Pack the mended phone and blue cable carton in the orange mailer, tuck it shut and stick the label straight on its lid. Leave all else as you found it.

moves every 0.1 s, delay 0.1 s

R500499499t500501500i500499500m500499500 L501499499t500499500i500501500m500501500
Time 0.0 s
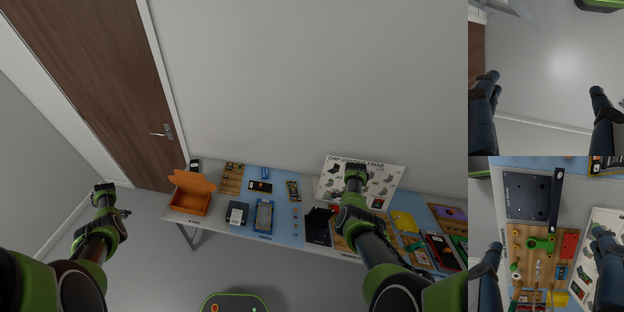C548 R635711351500600500503500600126t500425646i512574647m488574647e592631298 L355729337500600500497500400126t500575645i512426647m488426647e404634294

R496498505500502501500t500509500i500491500m500491500 L502493503501505501500t500491500i500509500m500509500
R490496515501505502500t500512500i500488500m500488500 L505484510501512502500t500488500i500512500m500512500
R478493526502511504500t500511500i500489500m500489500 L510472518502521503500t500489500i500511500m500511500
R466490534503517505500t500510499i500490499m500490499 L514462527502529504500t500489500i500511500m500511500
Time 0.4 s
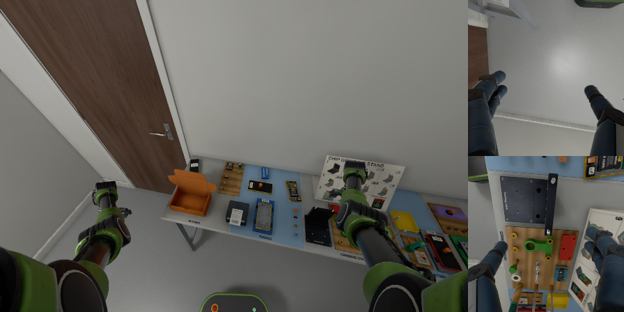C548 R633711355499600501507499600111t500435646i512563647m488563647e593628301 L356726339499600501488501401112t500565646i512436647m488436647e406637293

R454489537503522505500t500511500i500489500m500489500 L517455531502534505500t500499500i500501500m500501500
R447491536503525505500t500511500i500489500m500489500 L517452534503537505500t500495501i500504501m500504501
R442497532504526505500t500504500i500499500m500499500 L517452534503537505500t500496500i500504500m500504500
R440502527505526506500t500504500i500497500m500497500 L516453534503537505500t500497499i500503499m500503499
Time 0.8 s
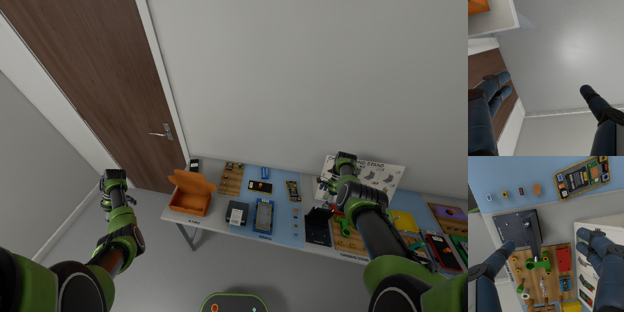C548 R617708368494600505533497594087t500447646i512551647m488551647e592617310 L361711350494600505450502414100t500559646i512442647m488442647e416643289

R438506521505525506500t500503500i500497500m500497500 L514458529502533505500t500498499i500503499m500503499
R436507517506524506500t500504500 L511466523502526504500t500499500
R435507513506523506500t500504500i500496500m500496500 L507478514501517503500t500493501i500505501m500505501
R433506509507522506500i500498500m500498500 L504488507t500499500i500501500m500501500
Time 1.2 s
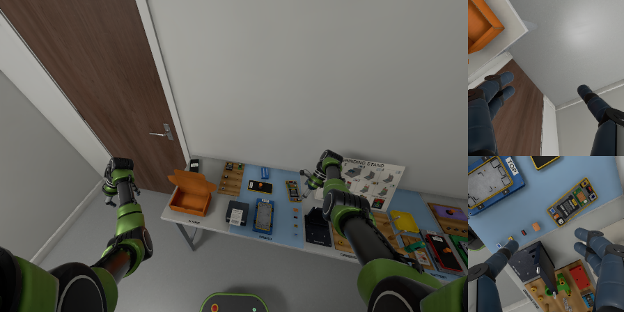C548 R596711377491599513560495580081t500451646i512549647m488549647e583625308 L366697361492599510421500438093t500556646i512446646m488446646e422646288

R433503505508523505500t500506500i500495500m500495500
R432501501508523505500t500501500i500499500m500499500 Li500498500m500498500
R432498498508524506500t500505500i500496500m500496500
R432495495508524506500t500498500i500501500m500501500
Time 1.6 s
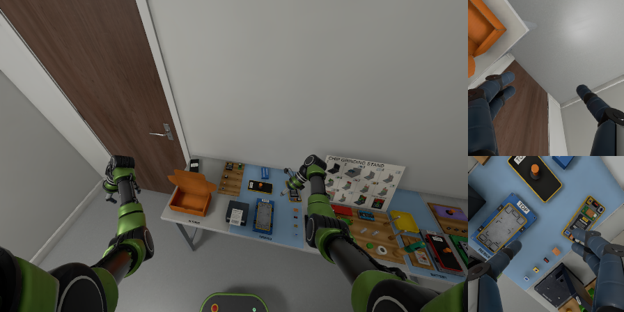C548 R572712380491597524580493560074t500455646i512546647m488546647e571640296 L367695362492599511419499442091t500555646i512446647m488446647e423646288

R433494493507525507500
R434493491507524507500i500501500m500501500
R435492490507524507500
R435491490507523506500
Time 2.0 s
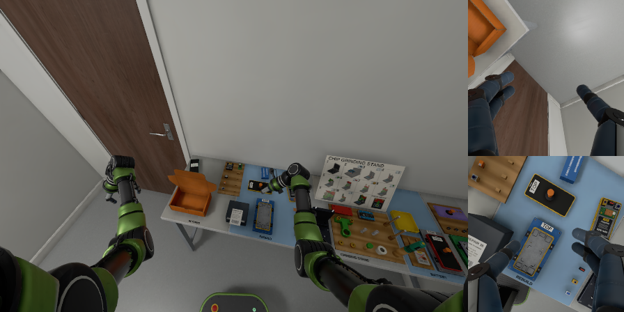C548 R548710379493593535594495533075t500453646i512546647m488546647e561651281 L367695362492599511419499442092t500555646i512446647m488446647e423646288

R443492491506521505500
R455493492505516505500
R472496495504510503500
R487498497503505502500
